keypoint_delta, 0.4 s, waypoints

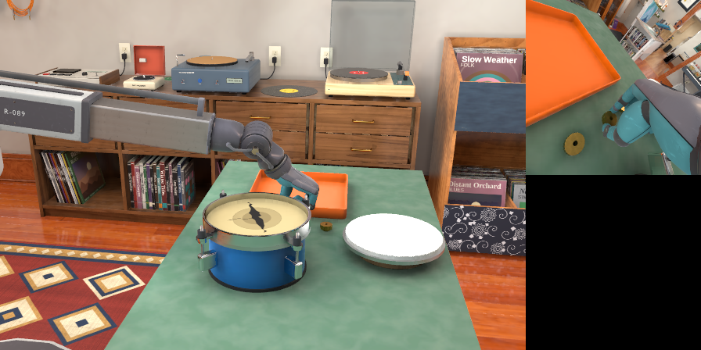R 89 557 1222, -1 100 0, 97 1 26, 5, tips 15 28 122, 16 64 122, 7 33 70, -8 29 65, -17 31 57. Base. Camera 592, 0 35 94, 100 0 0

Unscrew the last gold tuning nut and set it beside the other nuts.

R499518500496500499505500501t500499500i500501500m500500501r500500501l500500501 B500500500
